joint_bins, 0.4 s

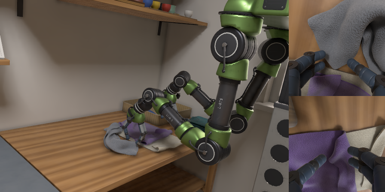R joints -27 8 117 -17 -91 -157, 491 -48 102, -5 0 -100, -100 3 5, 39, tips 0 -28 146, 12 28 147, -12 28 147. L joints -3 -6 122 -12 -77 -163, 473 225 45, 0 0 -100, 96 27 0, 39, tips 0 28 145, 12 -29 146, -12 -29 146. Torso joints 588. Base. Camera -286 1083 533, 63 -74 -23, -74 -66 13

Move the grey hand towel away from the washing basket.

128 128 128 128 128 128 80 128 128 128 128 128 128 128 128 128 128 125 123 128 135 130 83 128 131 129 128 126 128 128 127 129 128 128 128 128
